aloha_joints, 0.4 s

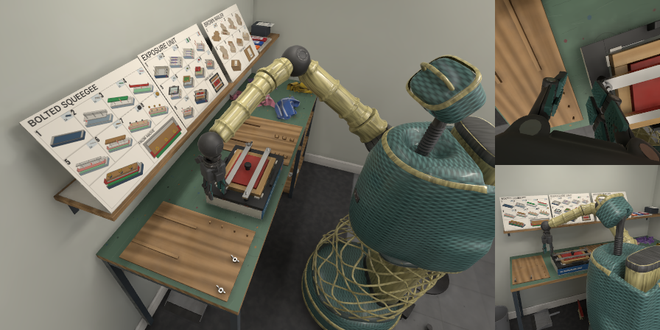R joints 128 13 52 89 -49 -68 105, 771 47 148, 0 0 -100, -76 -64 0, 46. Torso joints 493. Camera 602 747 937, 5 -74 -68, -100 -8 2
[2.232, 0.223, 0.899, 1.556, -0.861, -1.189, 1.832, 0.41, 0.493]

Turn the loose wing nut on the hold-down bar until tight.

[2.225, 0.302, 0.879, 1.554, -0.894, -1.205, 1.767, 0.41, 0.493]
